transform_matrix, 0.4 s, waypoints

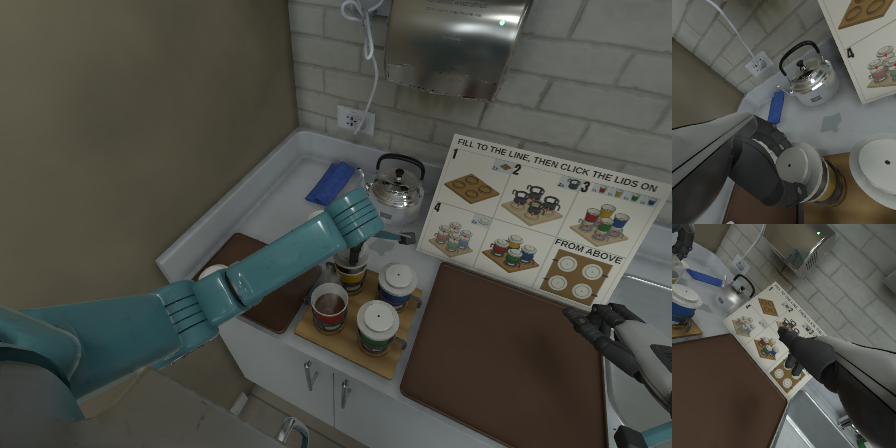R 408 -228 203, 25 5 -97, 95 20 26, 0, tips 65 95 80, 23 80 105, 4 84 111. L 492 185 148, 0 0 -100, -87 -50 0, 50, tips 14 -13 124, 24 -78 125, 6 -78 125. Base. Head 25 47. Camera 91 34 676, 62 29 -73, 42 -91 0
right matrix: -0.208 0.945 0.252 0.408 0.978 0.200 0.054 -0.228 0.000 0.258 -0.966 0.203; gripper: 0.000; thumb: 0.065 0.095 0.080; index: 0.023 0.080 0.105; middle: 0.004 0.084 0.111
left matrix: 0.500 -0.866 0.001 0.492 -0.866 -0.500 0.003 0.185 -0.002 -0.002 -1.000 0.148; gripper: 0.050; thumb: 0.014 -0.013 0.124; index: 0.024 -0.078 0.125; middle: 0.006 -0.078 0.125
base: 0.000 0.000 0.000
head: 0.434 0.820

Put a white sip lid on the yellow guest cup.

right matrix: -0.207 0.945 0.252 0.408 0.978 0.200 0.054 -0.228 0.000 0.258 -0.966 0.203
left matrix: 0.500 -0.866 0.002 0.492 -0.866 -0.500 0.002 0.185 -0.001 -0.002 -1.000 0.134; gripper: 0.035; thumb: 0.015 -0.024 0.123; index: 0.023 -0.073 0.125; middle: 0.006 -0.072 0.124
